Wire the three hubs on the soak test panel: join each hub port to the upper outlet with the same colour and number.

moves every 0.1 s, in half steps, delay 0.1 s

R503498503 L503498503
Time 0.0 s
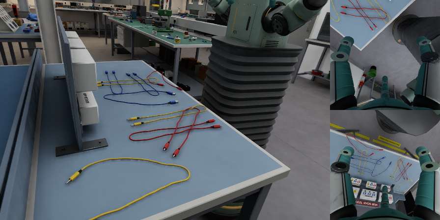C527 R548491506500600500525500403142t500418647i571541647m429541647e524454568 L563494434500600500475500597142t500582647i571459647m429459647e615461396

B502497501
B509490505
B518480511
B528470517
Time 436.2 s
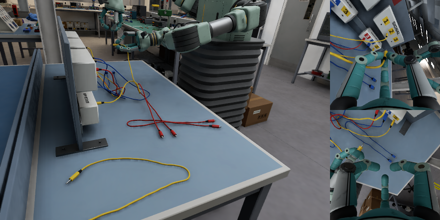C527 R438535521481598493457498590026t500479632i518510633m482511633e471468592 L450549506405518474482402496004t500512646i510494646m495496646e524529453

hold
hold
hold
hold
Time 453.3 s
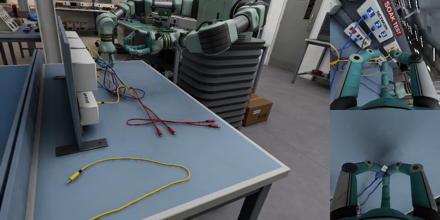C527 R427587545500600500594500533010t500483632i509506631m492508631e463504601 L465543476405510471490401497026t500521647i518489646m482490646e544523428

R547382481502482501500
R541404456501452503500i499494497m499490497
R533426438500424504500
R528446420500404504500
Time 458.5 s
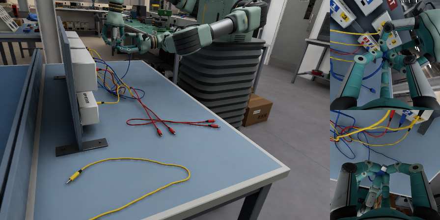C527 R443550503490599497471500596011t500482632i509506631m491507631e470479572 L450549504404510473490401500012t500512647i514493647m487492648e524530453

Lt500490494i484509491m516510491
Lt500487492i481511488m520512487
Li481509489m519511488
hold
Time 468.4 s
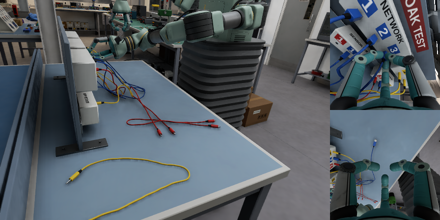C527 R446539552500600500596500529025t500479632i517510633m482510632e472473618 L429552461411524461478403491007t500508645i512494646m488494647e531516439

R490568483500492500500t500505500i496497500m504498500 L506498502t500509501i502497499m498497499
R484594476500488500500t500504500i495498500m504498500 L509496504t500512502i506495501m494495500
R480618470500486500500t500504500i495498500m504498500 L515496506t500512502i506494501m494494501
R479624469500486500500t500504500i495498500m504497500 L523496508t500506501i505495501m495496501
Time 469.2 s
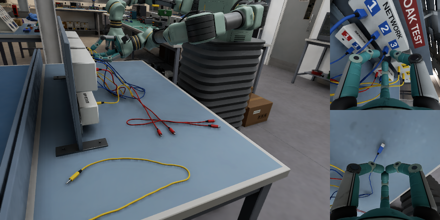C527 R439574544501600500591499541004t500489632i508505632m491505632e465491607 L436550465411524461478403491027t500521647i518489646m482489647e533517437

R492554488499494502500t500504498i495497497m505497497 L599430538496514515500e536490463
R495534491499496502500t500506496i493496494m508496494 L607452540496514515500
Rt500500501i502501502m499501501 L603486538496512515500
L590508530497510512500
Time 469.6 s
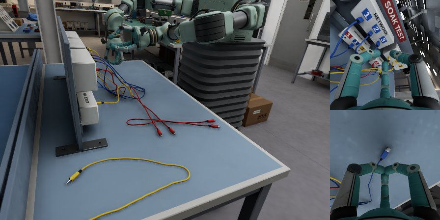C527 R438584541500600500589500545000t500492631i506503630m493503631e464499603 L453540472407516468485401495026t500521647i518489647m482490646e539515431

L565516521499506508500
R502498501 L544512515498504506500
L523506508
hold
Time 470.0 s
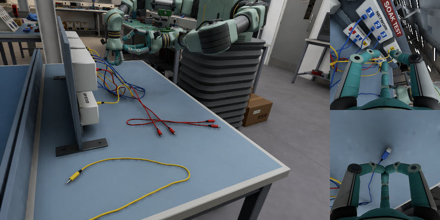C527 R437584541500600500589500545003t500490632i508504633m492505632e463500602 L464542475405511471490401497026t500521647i518489647m482490646e543523428

L504498502
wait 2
Rt500492500i508505500m493504500
Rt500489500i510506500m490506500
Rt500490500
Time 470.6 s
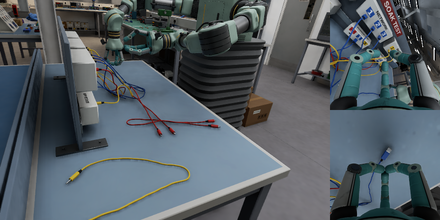C527 R437584541500600500589500545006t500489633i509505633m490505632e463500602 L465543476405510471490401497026t500521647i518489647m482490646e544524428

Ri505503500m495503501
hold
hold
hold
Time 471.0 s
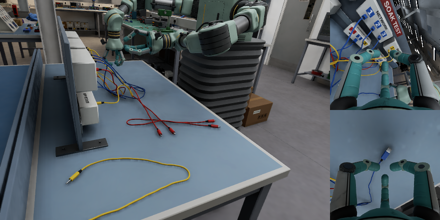C527 R437584541500600500589500545026t500479633i518510633m482510633e463500602 L464543476405510471490401497026t500521647i518489647m482490646e544524428

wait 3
R501500503
R499508508500502500500
R492522518500506500500
R486540529500510500500
R482546531500510500500
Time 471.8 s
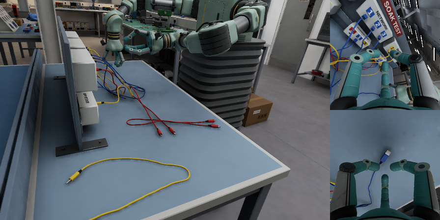C527 R436586543500600500590500543026t500479633i518510633m482510633e463501603 L465543476405510471490401497026t500521647i518489647m482490646e544524428

R488544523500508500500
R495532511
R500524504
R502516501
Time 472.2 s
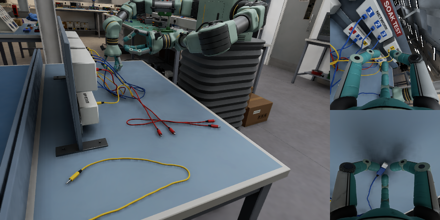C527 R434594547500600500592500539026t500479633i518510633m482510633e463506604 L464543476405510471490401497026t500521647i518489647m482490646e544524428

R503510499
hold
hold
hold
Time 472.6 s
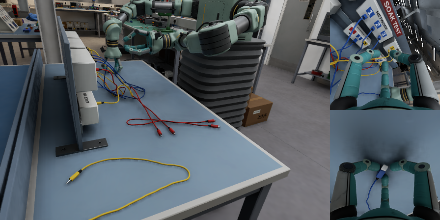C527 R434596547500600500592500539026t500479633i518510633m482510633e463508604 L465543476405510471490401497026t500521647i518489647m482490646e544524428

R504498502t500505500i496498500m504498500
R504500502t500506500m505497500
Ri496498500
Rt500499500i496497500m500500499
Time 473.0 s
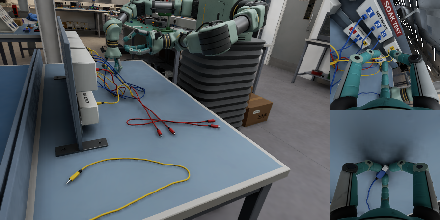C527 R434597547500600500592500539019t500483633i515509633m485509633e463508604 L464543476405510471490401497026t500521647i518489647m482490646e544524428

Rt500501499i498498499m503498498
Rt500504497i495497496m507496496
Rt500508495i492495493m510493493
Rt500508495i491494493m509493493
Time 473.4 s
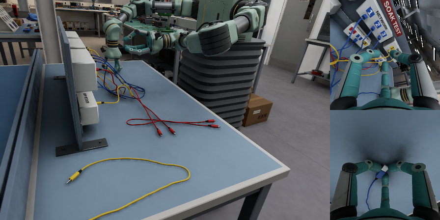C527 R434597547500600500592500539015t500483632i513508632m488508632e463508604 L464543476405510471490401497026t500521647i518489647m482490646e544524428

Rt500509496i493494495m507493495
Ri496495497m504492496
Rt500508496m502492497
Ri497494497m501491497
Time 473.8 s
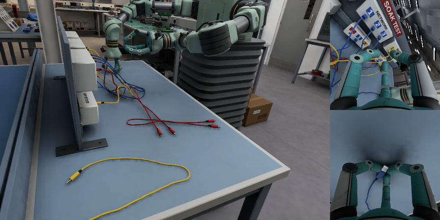C527 R434597547500600500592500539010t500483632i509507630m492509630e463508604 L464543476405510471490401497026t500521647i518489647m482490646e544524428

hold
hold
hold
Rt500508495i498494497m501490497
R502496501
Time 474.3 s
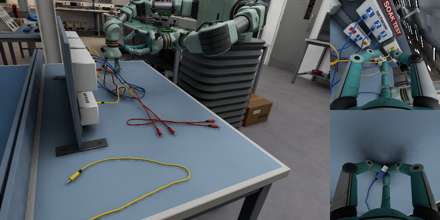C527 R434597547500600500592500539010t500483632i509507630m492509630e463508604 L464543476405510471490401497026t500521647i518489647m482490646e544524428

R502492501
R502484501
R504464500t500509494i499494497m500490496
R504438500
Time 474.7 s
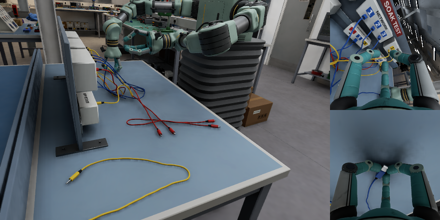C527 R434596547500600500592500539011t500483632i509507631m492508631e463508604 L464543476405510471490401497026t500521647i518489647m482490646e544524428

R506404501
R507380499500498500500
R511370485500492500500
R514376467502480501500
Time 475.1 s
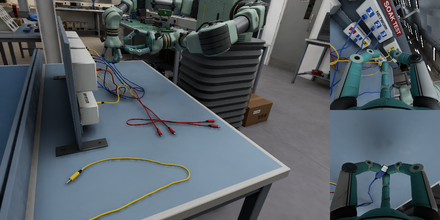C527 R434579547500600500592500539011t500483632i509506630m491508631e464499607 L464543476405510471490401497026t500521647i518489647m482490646e544524428

R517400444501452503500i500493498m500490497
R519424430500426504500
R520446413499406506500
R522454403501400507500
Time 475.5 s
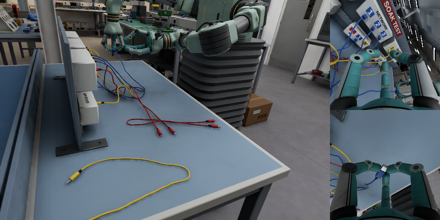C527 R437563537498600500575502566011t500482632i510506631m491508631e465488602 L465543476405510471490401497026t500521647i518489647m482490646e544524428

R523458397503398508500
R525460397503398508500 L503498503
R523464401503404508500 L503498519
R522466409503412508500 L500498541
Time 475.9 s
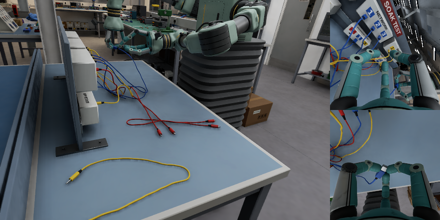C527 R440556519494600499523502597011t500482632i510506631m491508631e466482587 L464543476405510471490401497026t500521647i518489647m482490646e544524428

R517472425503426508500 L497496577e450530555
R514476443502440505500 L494496604499500502500
R510484463501458503500 L494496611
R508488477501474503500 L495498598
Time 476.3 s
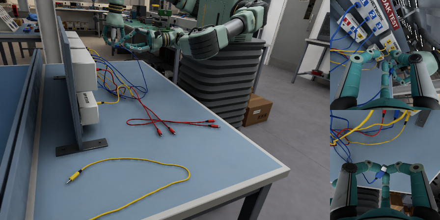C527 R443551505491600498479500598011t500482632i510506631m491508631e469479574 L464543489405510471490401497026t500521647i518489647m482490646e537529436

L498496571
R504496495500494500500 L500496546501500503500
R503498499500498500500 L501496522
Rt500510493
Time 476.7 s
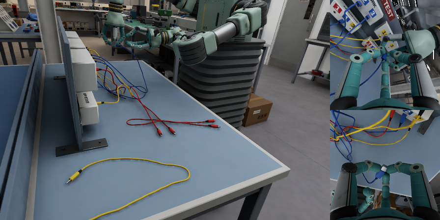C527 R443550503491600497471500596011t500482632i510506631m491508631e470479571 L463542501405509471491400497026t500521647i518489647m482490646e530537449

hold
hold
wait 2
R503496503
hold
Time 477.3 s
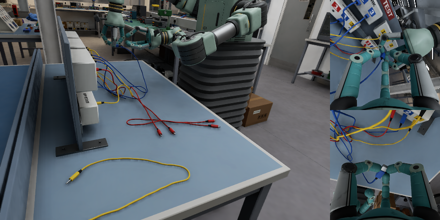C527 R443550503490599497471500596011t500482632i510506631m491508631e470479571 L462542501405509471491400497026t500521647i518489647m482490646e530538450

R503496503
hold
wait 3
L497500512498500499500
L489506521498502499500
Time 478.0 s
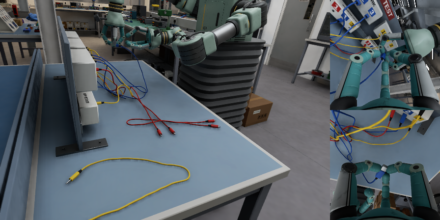C527 R444550503490599497471500596011t500482632i510506631m491508631e470479572 L462542501405509471491400497026t500521647i518489647m482490646e529538450

L477520527496502500500
L471530522496504500500
L465532511496502500500e483474510
L463522499
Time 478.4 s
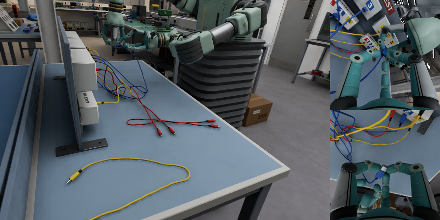C527 R443550503490599497471500596011t500482632i510506631m491508631e470479572 L458546505404509472491400500026t500521647i518489647m482490646e527538453

Rt500511493i500494498m499491498 L466510494
R504498502 L471502492
L481498494
L488498497
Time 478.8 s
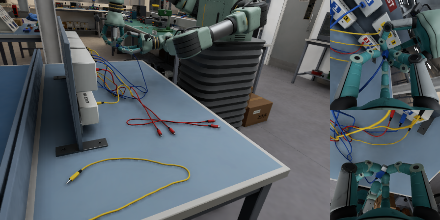C527 R443550503490600497471500596011t500482632i510506631m491508631e470479572 L452549504404508472491400500026t500521647i518489647m482490646e525533454

hold
hold
hold
Lt500496500i496503500m503502500
Lt500495500i495503500m504502500
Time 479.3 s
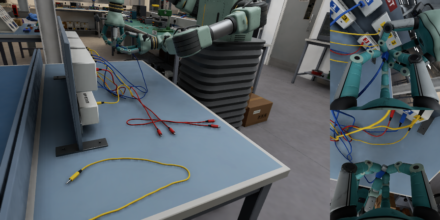C527 R444550504490600497471500596011t500482632i510506631m491508631e470479572 L450549504404508472491400500026t500521647i518489647m482490646e525532454

Lt500495500i495503500m504502500
Lt500495500i495503500m504502500
Lt500495500i495503500m504503500
Lt500495500i499501500m501500500
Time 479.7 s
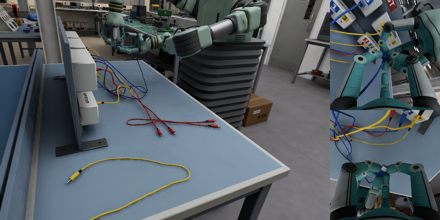C527 R443550504490599497471500596011t500482632i510506631m491508631e470479572 L450549504404508472491400500015t500514647i513493647m485492647e525532454

Lt500495500i499500499
Lt500499499i496502498m503502498
Lt500495497i488506494m510506495
Lt500490494i482510490m517510491
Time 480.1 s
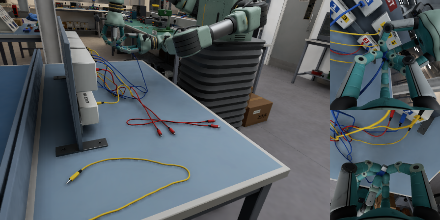C527 R443550504490600497471500596011t500482632i510506631m491508631e470479572 L451549504404508472491400500012t500511647i512493647m485492647e525532454

L502496501t500487492i480511487m520511488
Lt500487493i480510488
Lm519510489
Lt500489494
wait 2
Rt500506497i500497499m501496499
Rt500499500i499500500m501500500
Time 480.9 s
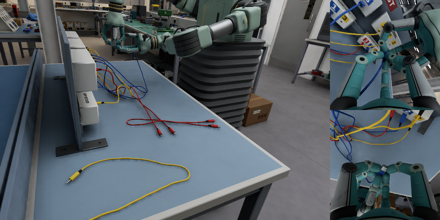C527 R443550504490600497471500596011t500482632i510506631m491508631e470479572 L450549504404509472491400500008t500510645i511495647m487493646e525532454

Rt500498500i501501500m498501500
Rt500497500i503501500m497501500
Rt500497500i504501500m495502500
Rt500497500i504501500
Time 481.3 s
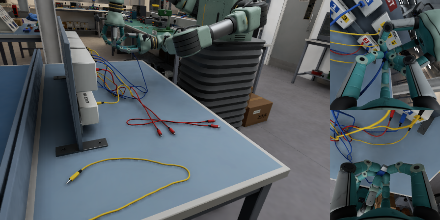C527 R443550504490600497471500596014t500480632i510507631m491509631e470479572 L450549504404508472491400500008t500510645i511495647m487493646e525532454

Rt500499500i503501500m495502501
Rt500501500m495502502
Rm495502502
Rm494502503 Li480508488m519508489
hold
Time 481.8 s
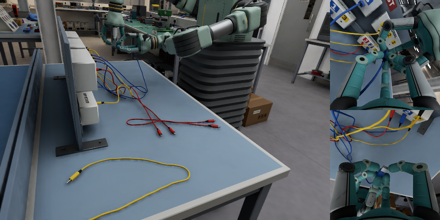C527 R443550503490599497471500596019t500479632i514509631m489510630e470479572 L451549504404509473491400500008t500510645i511495647m487493646e525532454

Rm494502503
R502496501m494502503
R499492502m493502503
R494486504
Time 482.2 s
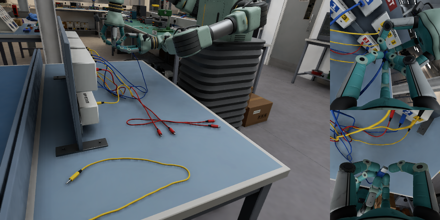C527 R443550503490599497471500596020t500479632i515509631m487510631e470479572 L451549504404509473491400500008t500510645i511494647m487493646e525532454

R487476505
R483462519
R484446541i502501501m499500500
R491440566i503501501m501499499 Lm520508489
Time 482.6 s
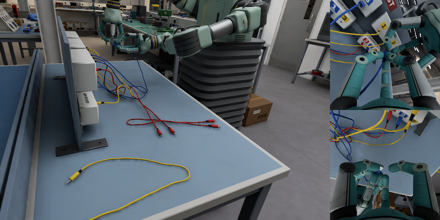C527 R440546505490600497471500596024t500479632i515509631m482512633e471478572 L450549504404508472491400500008t500510645i511494647m487493646e525532454

R499444584i503501501
R503456580i502501501m500499500
R504470561
R505482535
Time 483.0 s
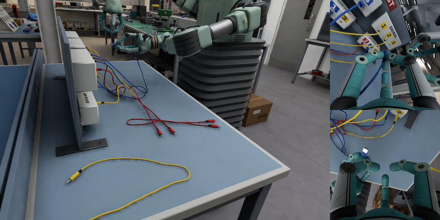C527 R440537518490599497471500596025t500479632i518510632m482511632e470471584 L450549504404508472491400500008t500509645i511494647m487493646e525532454

hold
hold
hold
hold
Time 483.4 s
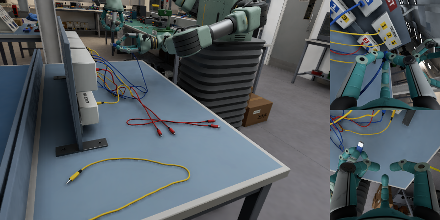C527 R440536521490600497471500596026t500479632i518510632m482511633e471469589 L450549504404509472491400500008t500509645i511494647m487493646e525532454

hold
R504498511501490498500
R507500525503476499500 L505498498
R512502549505450498500 L512500483
R518504569508430497500 L523502462501500498500
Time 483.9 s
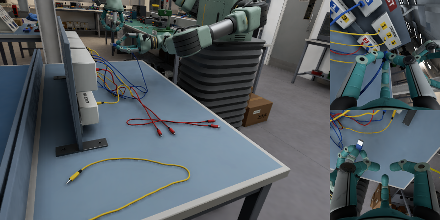C527 R440536523491600497466499594026t500479632i518510632m482511633e470469590 L450549504404508472491400500008t500510645i511494647m487493646e525532454

R519506587509412495500 L539506430502498496500
R523506593508404492500 L551508402503496493500e554480414
R522506590508406492500 L561512383503494493500i479507488m521507488e568472403
R522504581506412492500 L564512377503494493500
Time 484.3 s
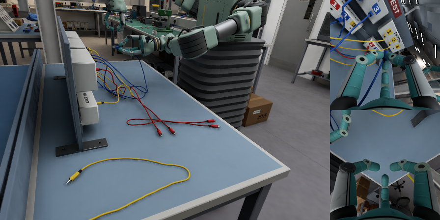C527 R442537536494600498426497567026t500479632i518510632m482511633e471469603 L456550494405511472489401499008t500509645i511494647m487493646e531531444

R516504568505426493500 L565512375503494493500
R514502554502440494500 L562512376501494492500
R510502537502460496500 L564512377502492490500
R509500525501474498500 L564512377504492491500e600454425
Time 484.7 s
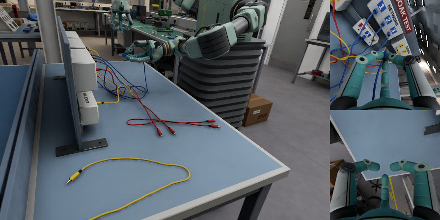C527 R445538549499600499403499526026t500479632i518510632m482511633e472469615 L467553472406516469484401497008t500509645i511494647m487493646e546526427

L564512377504494491500e605450432
R504498506502494501500 L564514377503494493500e612450437
L564514377503494493500e614452447
L563514379504494491500e617458457
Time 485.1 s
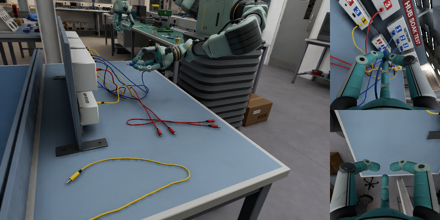C527 R446539553500600500401500514026t500479632i518510632m482511633e473469618 L478556450409522465479402494008t500509645i511494647m487493646e565518414

L555518378504494491500e609466469
L540530382502494490500e592480479
R502496501 L501552400e538498492
L463576423e481516505
